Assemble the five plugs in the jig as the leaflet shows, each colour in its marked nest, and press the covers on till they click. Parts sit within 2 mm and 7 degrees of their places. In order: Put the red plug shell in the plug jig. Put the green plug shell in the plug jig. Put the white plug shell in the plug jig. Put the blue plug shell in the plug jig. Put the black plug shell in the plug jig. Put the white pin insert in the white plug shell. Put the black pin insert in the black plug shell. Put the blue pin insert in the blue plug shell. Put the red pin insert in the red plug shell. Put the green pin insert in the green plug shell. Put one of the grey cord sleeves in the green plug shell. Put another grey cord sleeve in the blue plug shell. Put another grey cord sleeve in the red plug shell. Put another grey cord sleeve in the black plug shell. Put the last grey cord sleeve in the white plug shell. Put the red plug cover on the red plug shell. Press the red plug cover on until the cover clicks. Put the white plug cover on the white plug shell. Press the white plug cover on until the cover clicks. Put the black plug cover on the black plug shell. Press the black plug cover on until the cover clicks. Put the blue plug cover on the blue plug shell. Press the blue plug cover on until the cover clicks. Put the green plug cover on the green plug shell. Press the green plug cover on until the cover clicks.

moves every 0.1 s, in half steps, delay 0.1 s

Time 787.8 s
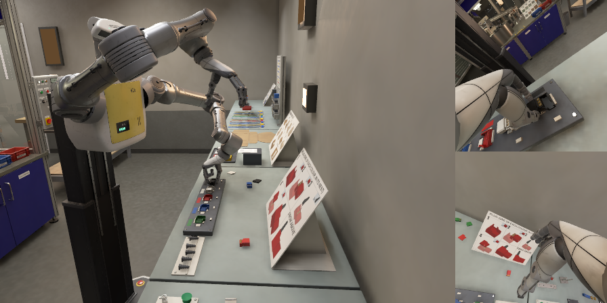C517 R497534503500600500595500468104t509490633i525612635m507613635r489613631e443496430 L477646598500600500600500492011t515469634i516432635m507452568r488454560e478558665

Lt501478493
Lt500483495i503516495
Lt500494499i501505499
Lt500501500i500499500
hold
Lt500501500
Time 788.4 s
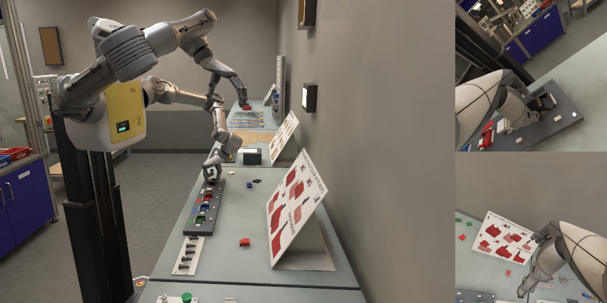C517 R497534503500600500595500468104t509490633i525612635m507613635r489613631e443496430 L477646598500600500600500492014t515471634i516430635m507452568r488454560e478558665

Li500500499
Lt500502500i500497500
Lt500504500i500496500
hold
Lt500501500i500498500m500501505r500502505
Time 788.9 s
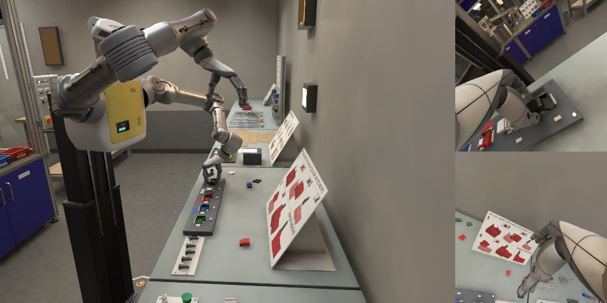C517 R497534503500600500595500468104t509490633i525612635m507613635r489613631e443496431 L477646598500600500600500492019t514475634i516426635m507452568r488454560e478558665

L496496499m500502508r501503507
L496476499i500499500m500501509r501502508
L502454500502498498500t500501500i500498500m500500503r501501506
L524448496504496499500t500502500i500497500m500500502r500500504
L551454491508496501500m500500502
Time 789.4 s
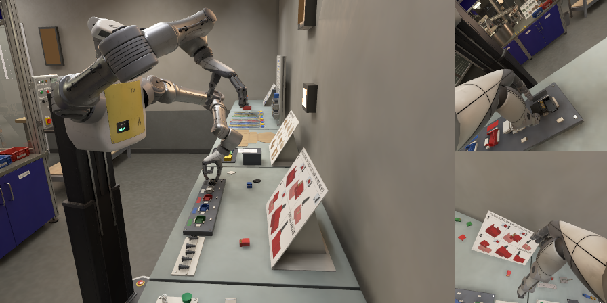C517 R497534503500600500595500468104t509490633i525612635m507613635r489613631e443496430 L479638597501600502600499494020t514475634i517424635m507453576r490457570e479553666

L587472488512496500500
L613490485514494500500m500500502
L621498484514492500500m500499502
L621498484514492498500
L615502485514494498500e549510415
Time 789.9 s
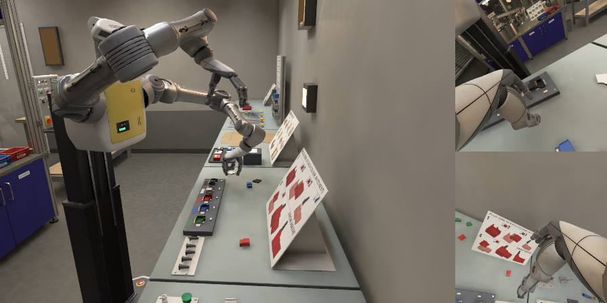C517 R498535503500600500595500468104t509490633i525612635m507613635r489613631e443496431 L509635594499599513600501500022t514476634i517422635m507453580r489457571e490554651

L605508487514494498500
L569518490512496496500
L532528495
L508524499504500497500
L498514500
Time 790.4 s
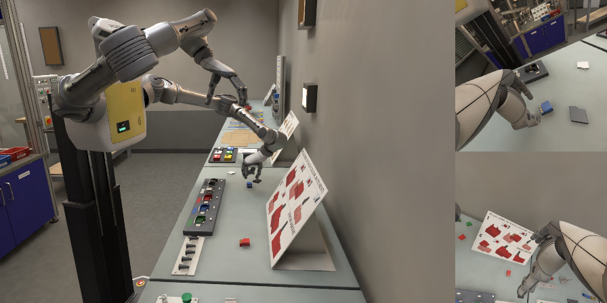C517 R497534503500600500595500468104t509490633i525612635m507613635r489613631e443496431 L526640593498598521600501503023t514476634i517422635m507453580r489457571e496558636

hold
hold
hold
L494508513
L490520528
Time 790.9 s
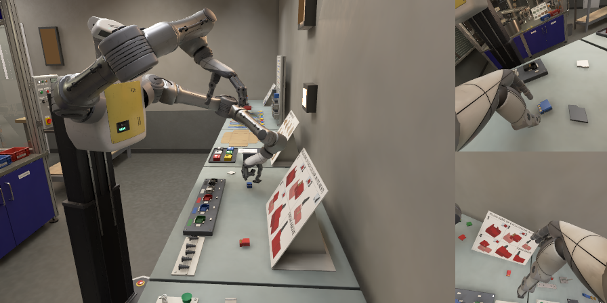C517 R497534503500600500595500468104t509490633i525612635m507613635r489613631e443496431 L525641594499598521600500503023t514476634i517422635m507453580r489457571e496559637

L489536530
L490544526500498498500
L494534513
L494518503500500500500
L498506498
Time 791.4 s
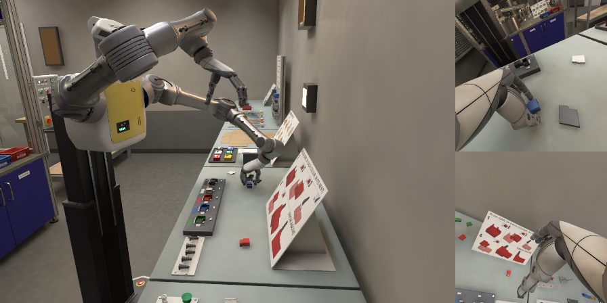C517 R497534503500600500595500468104t509490633i525612635m507613635r489613631e443496431 L524651599499598521600500504023t514476634i517422635m507453580r489457571e493563639

L498500498
hold
Lt501498500i500501500
Lt501495500i500504500
Lt501495500
Lt501495500i500504500
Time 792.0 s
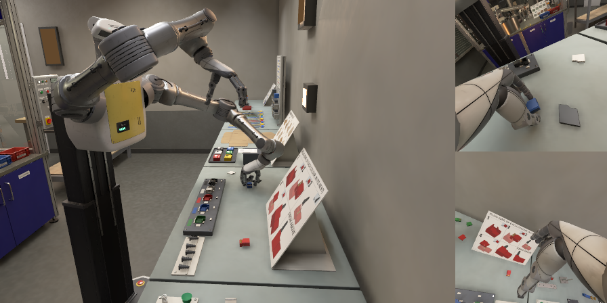C517 R497534503500600500595500468104t509490633i525612635m507613635r489613631e443496431 L524651599499598521600500504019t515473634i517424635m507453580r489457571e493564638

Lt501496500i500504500
Lt501496500i500504500
Lt501496500i500504500
Lt500498499i500503499
Lt501490497i501511497m500500498r500500498
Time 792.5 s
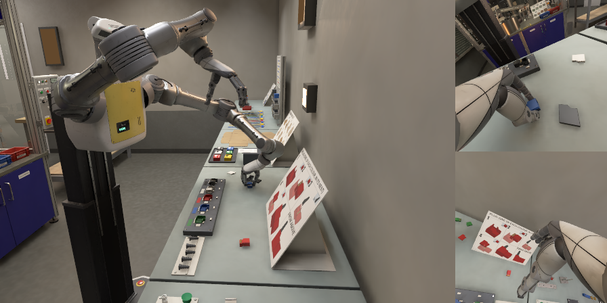C517 R497534503500600500595500468104t509490633i525612635m507613635r489613631e443496431 L524651599499598521600500504012t515468634i517428636m507453580r489457571e493564638

Lt501482494i502518494m500500496r500500497
Lt502479493i503520493r500500497
Lt502480494i503520494m500500497r500500497
Lt501480494m500500497r500500497
Lt501480494m500500497r500500497
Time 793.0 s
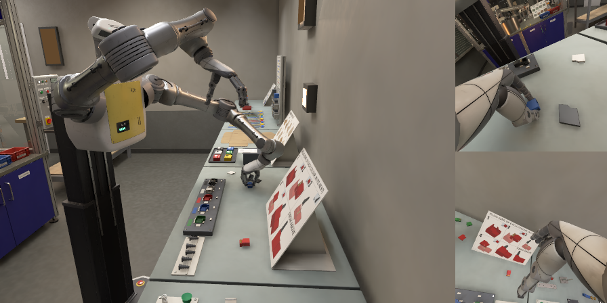C517 R497534503500600500595500468104t509490633i525612635m507613635r489613631e443496431 L524651599499598521600500504010t516467634i516430635m507453575r489457566e493564638

Lt501480494m500500497r500499497
L498494498t501480493m500500497r500499497
L498474498t501480493m500500497r500499497
L496452499500498500500t501480493m500500497
L493442493500480500500t501480493m500500497r500499498
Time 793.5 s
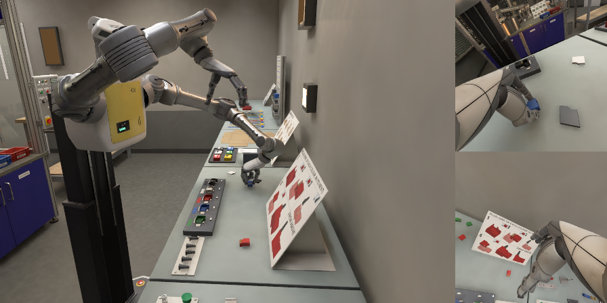C517 R498534503500600500595500468104t509490633i525612635m507613635r489613631e443496431 L524646599499598521600500505010t516467634i516430635m507452570r489455562e493561640

L489442480500458500500t501481493m500499498e499470520
L477458457500438500500t501481494m500499498r500498499e495480521
L465478435498426500500t501481494e488496524
L457492426498420500500t501481494e483504529
L457496424498416500500t501481494e479504534
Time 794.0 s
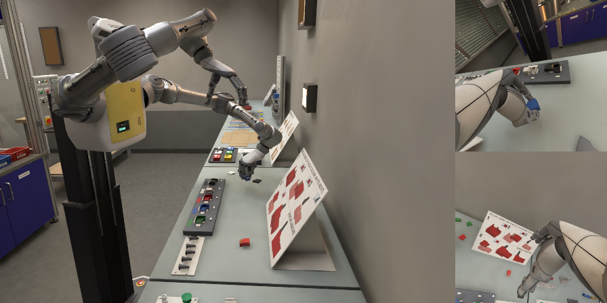C517 R497534503500600500595500468104t509490633i525612635m507613635r489613631e443496430 L517637586489598518581498558010t516467634i516430635m507451567r489453560e491556649

L455498422496416501500t501480494
L455498424496418501500t501480494
L455500426496418501500t501480493
L457500424498416498500t500480493
L458500428498420498500t500480493
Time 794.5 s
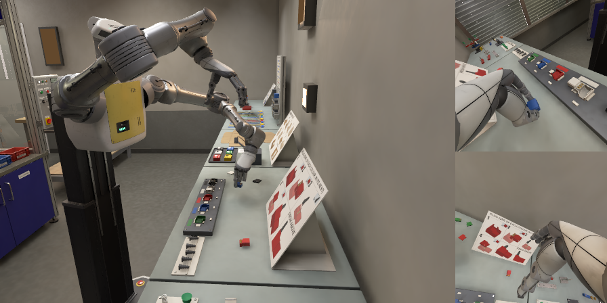C517 R497534503500600500595500468104t509490633i525612635m507613635r489613631e443496430 L506637566480598506517497599010t516467634i516430635m507451567r489453560e483557659

L454498429496424499500t500481494
L449498427495426497500t500481494e441602512
L445498428495424497500t500481494e418652493
L442500433495420497500t500481494
L437500436497418496500t500481494
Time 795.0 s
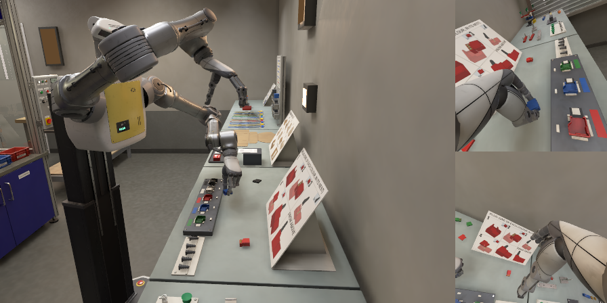C517 R497534503500600500595500468104t509490633i525612635m507613635r489613631e443496430 L493637546482598490448499585010t516467634i516430635m507451567r489453560e467584659

L433500436497416496500t500481494
L429500441499416496500t500481494i504520493
L428500445500420498500t500481494
L433500448502426498500t500481494i503520493e409594365
L444502459502444498500t500480493e435560387
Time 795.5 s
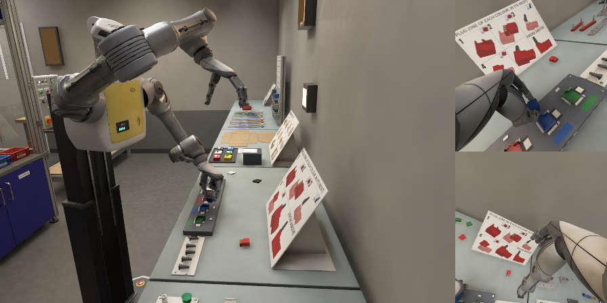C517 R497534503500600500595500468104t509490633i525612635m507613635r489613631e443496431 L476637531494598479404500526010t516467634i518430635m507451567r489453560e440619630

L459502470502464498500t500480493e457534424
L477506484502482500500t500480493
L488508492t500480494
L494506499502498500500t500480494
L496502501t500480494
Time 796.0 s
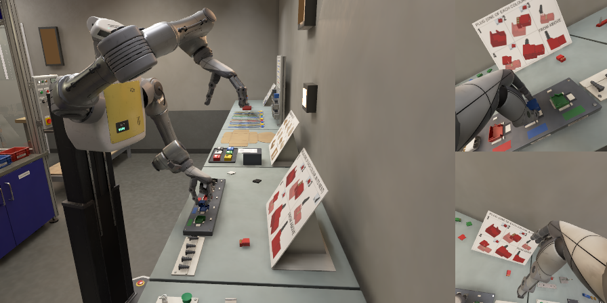C517 R497534503500600500595500468104t509490633i525612635m507613635r489613631e443496431 L470639526499598480400500509011t516467634i516430635m507451567r489453560e433624619

L498500500500500500500t500480493
Lt500480493
Lt500480493
Lt499480493
Lt499480494
Lt499480494
Lt499480494
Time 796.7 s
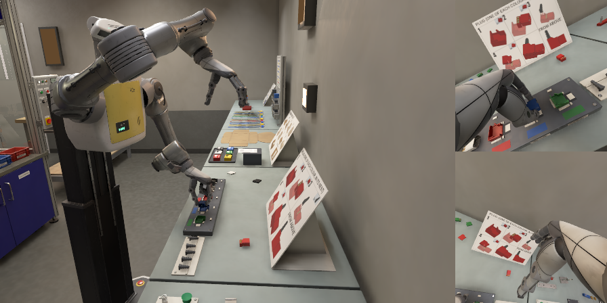C517 R497534503500600500595500468104t509490633i525612635m507613635r489613631e443496431 L470639526499598480400500509010t516467634i516430635m507451567r489453560e433624619

L498500502t499480493
Lt499480493
L498498502t499480493
Lt499480493
Lt499480493
L498502502t499480494
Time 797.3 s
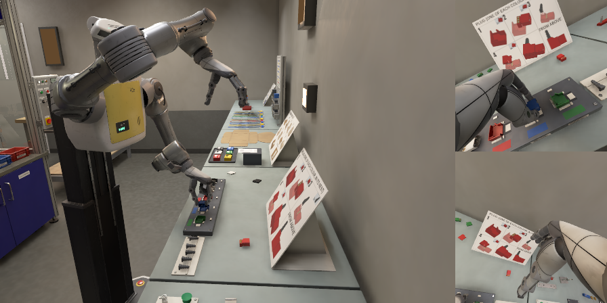C517 R497534503500600500595500468104t509490633i525612635m507613635r489613631e443496431 L470639527499598480400500509010t516467634i516430635m507451567r489453560e433624619

L498510502t499480494
L498518502t499480494
L498520502t499480493
L498516502t499480493
L498514500t499480493
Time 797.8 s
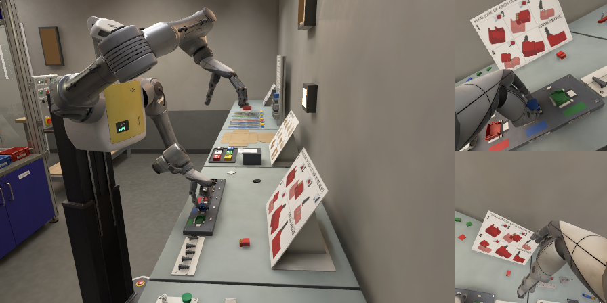C517 R497534503500600500595500468104t509490633i525612635m507613635r489613631e443496431 L470643527498598480400500509011t516467634i516430635m507451567r489453560e431624621

L498514500t499480493
L498514502t499480494
L499514504t499481494
Lt499480494
Lt499480494
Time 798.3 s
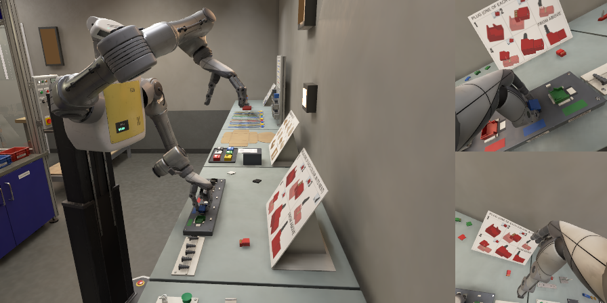C517 R497534503500600500595500468104t509490633i525612635m507613635r489613631e443496430 L470645527499598480400501509011t516468634i517431635m507451567r489453560e431624622

Lt499480494
Lt499480494
L498502502t499480494
L498496502t499480494
L498488502t498480494
L498482502t498479494
L498476502t498479494e513498494
L499474504t498479493e515498495
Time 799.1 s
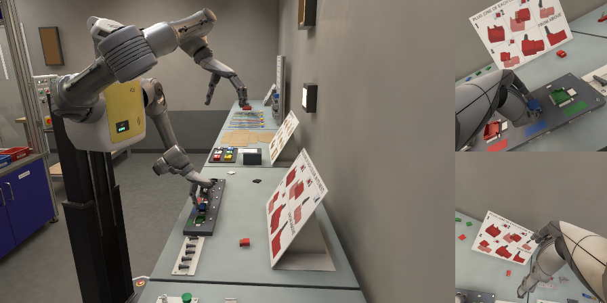C517 R497534503500600500595500468104t509490633i525612635m507613635r489613631e443496431 L471642527498598480400500509011t516468634i516431635m507451567r489453560e432624621

L504474512t498479493e512496502
L512478522t498479493e511494514
L515484528t498479493e510492523
L513490528t498479493e508492523
L510492521t498479493e507494517
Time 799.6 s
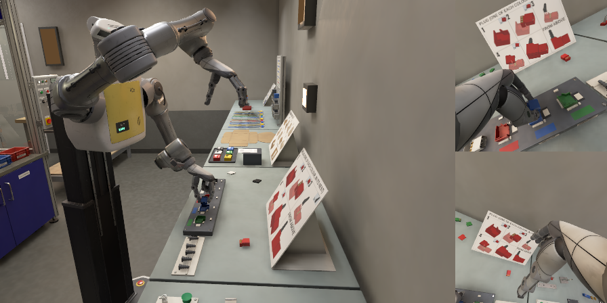C517 R497534503500600500595500468104t509490633i525612635m507613635r489613631e443496431 L473637532499598480400500509011t516468634i516431635m507451567r489453560e434623625

L506496513t498479493
L503498508t498479493
Lt498479493
Lt498479493
L498498500t498479493
Lt498479493
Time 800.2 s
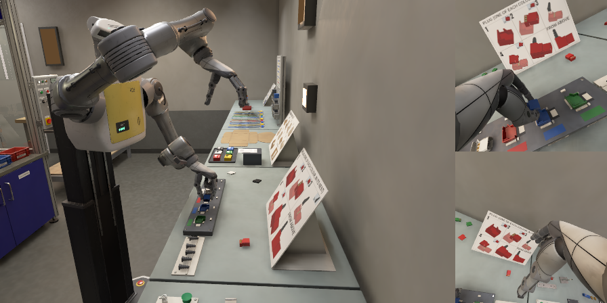C517 R497534503500600500595500468104t509490633i525612635m507613635r489613631e443496431 L475636535499598480400500509011t516468634i516431635m507451567r489453560e434622627

Lt498479493
Lt498479493
L498500498496500501500t498479493
L493502495488500502500t498479493
L491504493480498501500t498479493
L488506490474498500500t498479493
L486508488470500501500t498479493
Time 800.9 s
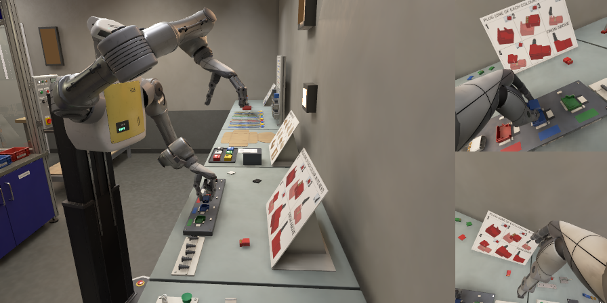C517 R497534503500600500595500468104t509490633i525612635m507613635r489613631e443496431 L474637532498594467400500508011t516468634i516431635m507451567r489453560e429622631

L486510488470500503500t498479493
L488508488470500503500t498479493e469494532
L490508488474500500500t498479493e474494527
L492506491480500501500t498479493
L495504495486500500500t498479493
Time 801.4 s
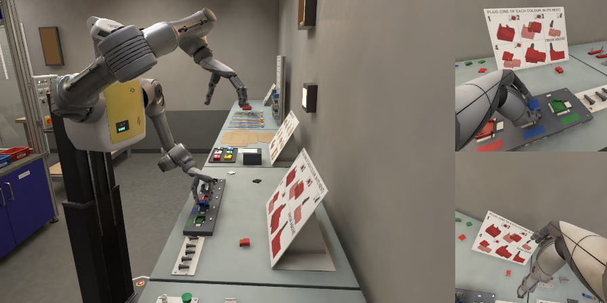C517 R497534503500600500595500468104t509490633i525612635m507613635r489613631e443496430 L471639528496584445400500508011t516468634i516431635m507451567r489453560e420621639

L495502497492500499500t498479493
L496500499t498479493
Lt498479493
Lt497479493
Lt497479493
Lt497479493
Lt497479493
L498500500t497479493
L498508500t497479493
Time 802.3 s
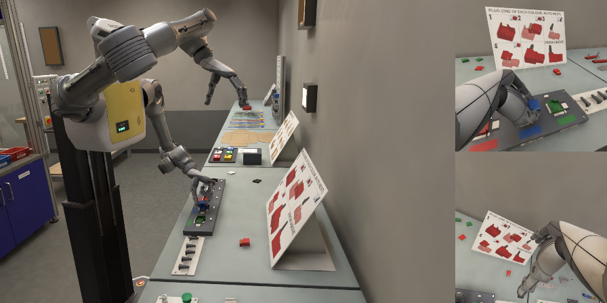C517 R497534503500600500595500468104t509490633i525612635m507613635r489613631e443496431 L471640528496582442400501508011t516468634i516431635m507451567r489453560e418621639

L498516500t497479493
L498516500t497479493
L498514500t497479493
L498514500t497479493
L498514500t497479493
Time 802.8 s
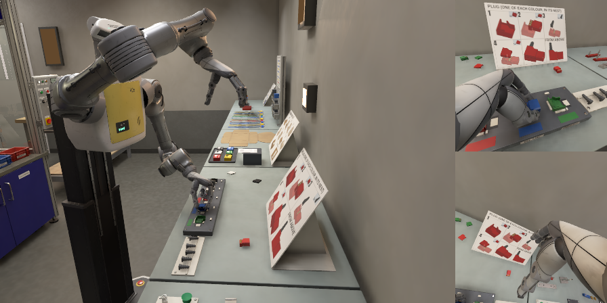C517 R497534503500600500595500468104t509490633i525612635m507613635r489613631e443496431 L470644528496582442400501508011t516468634i516431635m507451567r489453560e416621640

L498510502t497479493
L498506502t497479493
Lt497479493
Lt497479493
Lt497479493
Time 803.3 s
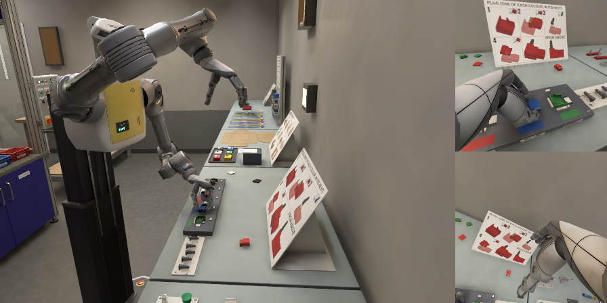C517 R497534503500600500595500468104t509490633i525612635m507613635r489613631e443496431 L471646528496582442400501508011t516468634i516431635m507451567r489453560e415621640

Lt497479493
Lt498486496i502512497
Lt499497499i500503499
Lt500501500i500499500
hold
Lt500501500
Li500499500
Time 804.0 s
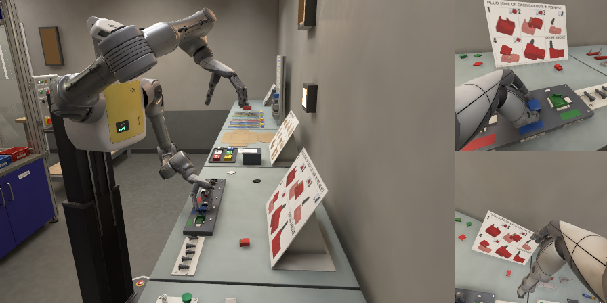C517 R497534503500600500595500468104t509490633i525612635m507613635r489613631e443496431 L471646528496582442400501508014t515470634i516428635m507451567r489453560e415621640

Lt499503500i500497500
hold
Lt499503500m500501502r500501502
Lm500501506r500502505
L498492500m500502508r500501506
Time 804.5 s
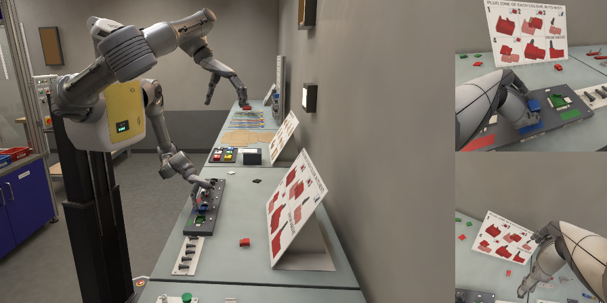C517 R497534503500600500595500468104t509490633i525612635m507613635r489613631e443496431 L471646528496582442400501508018t515473634i516425635m507452570r489454562e415621640

L498472500m499501508r500501506
L503454495502504500500t500503500i500497500m499500506r500501505e539498493
L513446482508518499500m500500502r500502504e587490490
L530454463514536498500m500500502r500501503
L554472436521554494500m500500502
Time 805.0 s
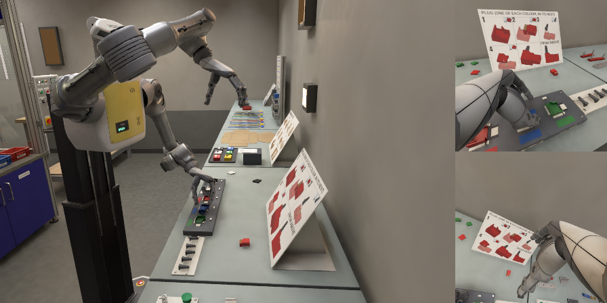C517 R497534503500600500595500468104t509490633i525612635m507613635r489613631e443496431 L474636524489585448402501522022t514476634i516423635m507454578r489457570e432619638

L569488416527566491500
L578492406528572487500
L577492404526574484500m500499501
L575492404521574478500
L575492404516574477500
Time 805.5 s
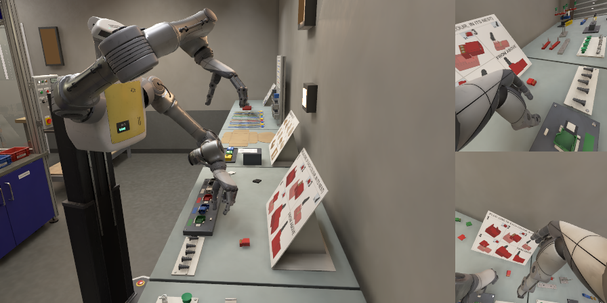C517 R498535503500600500595500468104t509490633i525612635m507613635r489613631e443496431 L493635500478596483437500578022t514476634i516422635m507453580r489456571e480596617

L574492407514572473500
L572494409510570472500
L564502420504562475500
L549508439501550480500
L527516467500532486500
